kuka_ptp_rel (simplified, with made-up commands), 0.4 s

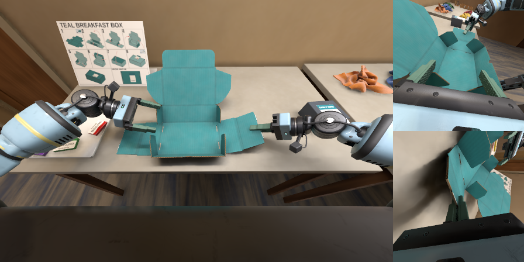R joints 100 71 -93 110 -50 27 -169, 503 -224 62, 33 78 -53, -1 56 83, 2. L joints 81 54 -60 95 -45 56 -76, 519 154 111, 2 -94 -34, -100 -2 1, 104. Torso joints 370. Base. Head 0 55. Camera 199 0 481, 57 0 -82, 0 -100 0

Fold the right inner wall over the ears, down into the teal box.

R: PTP_REL {A1 0.02, A2 -0.09, A3 0.00, A4 -0.11, A5 0.02, A6 0.04, A7 0.01}
R: GRIP(0.3)
L: PTP_REL {A1 -1.61, A2 0.60, A3 -0.10, A4 1.17, A5 -0.22, A6 -0.96, A7 -0.74}
L: GRIP(92.2)
